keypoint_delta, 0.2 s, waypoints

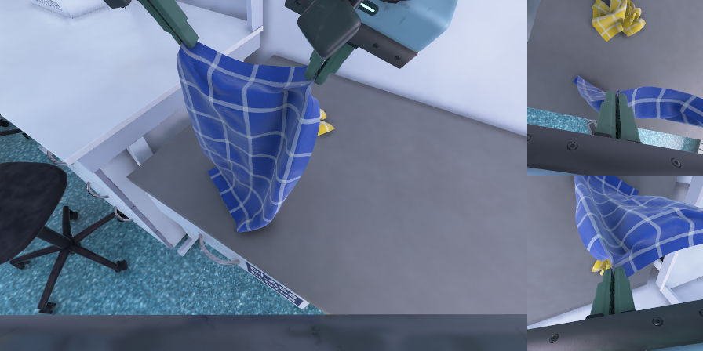R 64 149 258, -15 88 44, -90 -31 31, 2. L -110 153 350, 39 89 23, 85 -25 -46, 2. Base. Head 0 54. Camera 1260, 0 81 58, 100 0 0

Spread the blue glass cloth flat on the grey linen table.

R532463510471490509477493497 L504463451496492535501491525 B500500500 E500498
